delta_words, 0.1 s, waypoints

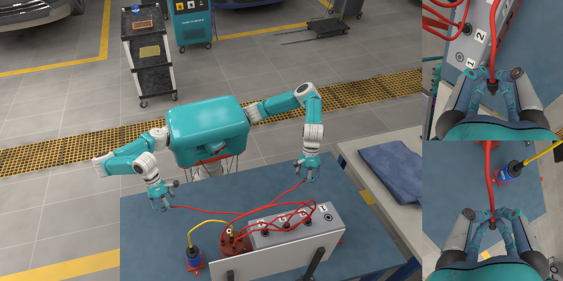R -240 991 590, 26 91 -33, -81 3 -58, 11, tips 0 -9 121, 10 0 121, 0 15 122, -15 0 122. L 335 990 696, -3 93 -37, -99 3 14, 14, tips 0 9 120, 9 0 120, 0 -19 123, -19 0 122. Base. Camera 1213, -5 72 69, 100 6 0

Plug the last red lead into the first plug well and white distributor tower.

R right 46 up 23 away 9 tipnear 7 cw 9 tipright 12 close 11t500525480i465500467m500461465r540500465 L right 18 up 22 near 6 tipnear 12 ccw 10 tipleft 7 close 14t500468468i460500449m500550441r550500442 B500500500
